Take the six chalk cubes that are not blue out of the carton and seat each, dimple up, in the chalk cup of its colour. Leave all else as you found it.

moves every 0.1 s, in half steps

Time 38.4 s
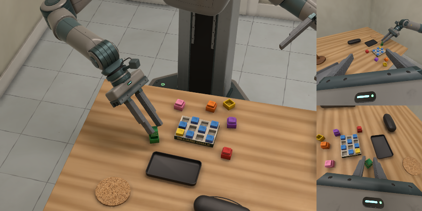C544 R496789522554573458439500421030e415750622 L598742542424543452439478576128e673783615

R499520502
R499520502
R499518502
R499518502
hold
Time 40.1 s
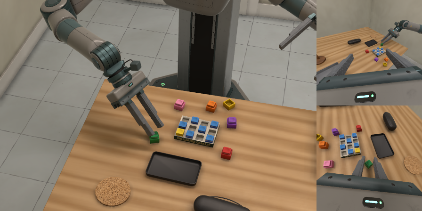C544 R497789522553573456436500423033e415750623 L598742542424543452439478576128e673783615

R557474508500536500500
R570484511500542500500
R576494511498544499500
R570504511498540499500
R555512509498536499500
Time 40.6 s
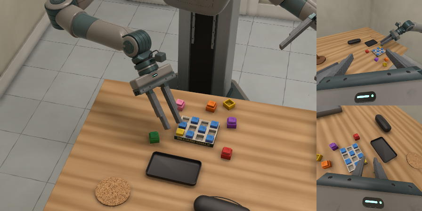C544 R511787523539572443417500444033e421746618 L598742542424543452439478576128e673783615

R535516506499528498500
R516516506
R505514503
hold
R499504502
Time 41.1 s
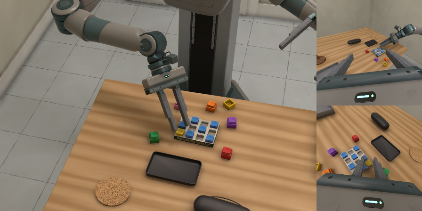C544 R515790524532572438411500454033e425749616 L598742542424543452439478576128e673783615

hold
hold
hold
R499506502
R501516502
R501520502
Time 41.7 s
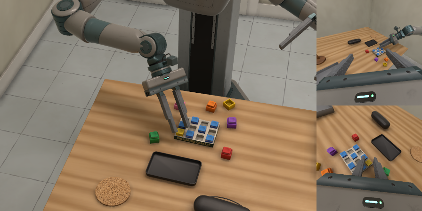C544 R515792524532572438411500454033e425750616 L598742542424543452439478576128e673783615

R501518502
R499508502
hold
hold
R499498502500500500493
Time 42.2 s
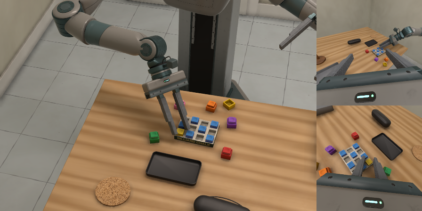C544 R515794524532572438411500454033e425751616 L598742542424543452439478576128e673783615

hold
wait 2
R499496502
R499486502
R499474502
R501456502
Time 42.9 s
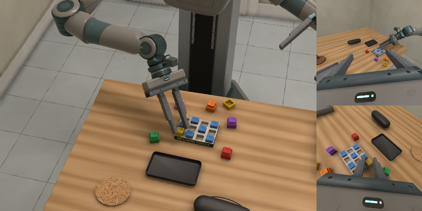C544 R515792524532572438411500454030e425751616 L598742541424543452439478576128e673783615

R504446505500502500500
R517450516500510500500e511466488
R534460530500518500500
R558472549498528501500
R580480564500534500500
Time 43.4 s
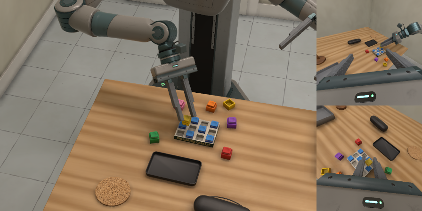C544 R522784529525572435407500464030e429745613 L598742542424543452439478576128e673783615

R591486575500538500500
R594490578501540502500
R595494580501540502500
R597498580499540502500
R597502580498540501500e641478462
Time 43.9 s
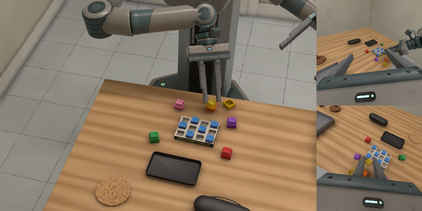C544 R542783546505572431400500492030e452745604 L598742541424543452439478576128e673783615

R594508578500538500500e645452469
R576512565500534500500e629434478
R554516549500530500500e605440488
R529518529e563460494
R512516513e533476499
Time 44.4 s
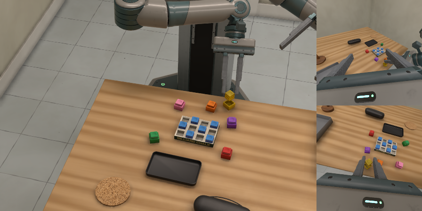C544 R555786557490571431401500514030e477734600 L598742542424543452439478576128e673783615

R502510506502502499500e508490500
R499506504e506496500
hold
hold
hold
R498498501
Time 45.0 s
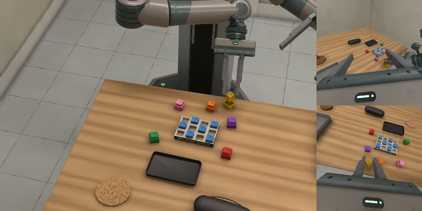C544 R555787557490572432401500514030e478732600 L598742542424543452439478576128e673783615

hold
hold
hold
R499504502
R499510502
R499516502
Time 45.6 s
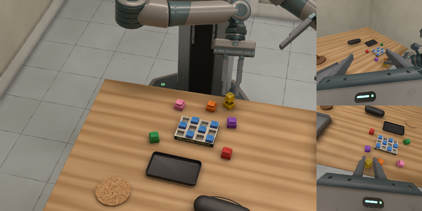C544 R555788557490572431401500514030e477733600 L598742542424543452439478576128e673783615

R499518502
R499520504
R501520504
R501520504
R501516502
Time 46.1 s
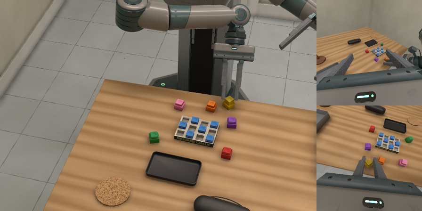C544 R555793557490572432401500514030e478736600 L598742542424543452439478576128e673783615

R499510502
R499504502
hold
hold
hold
R499498502498500501510
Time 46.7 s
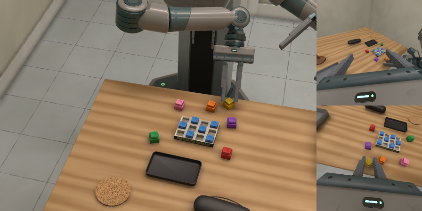C544 R555794557490572431401500514030e478737600 L598742542424543452439478576128e673783615

R499498502498500501503
R499488502
R499472502
R500446508500500500515
R501420518e506450500
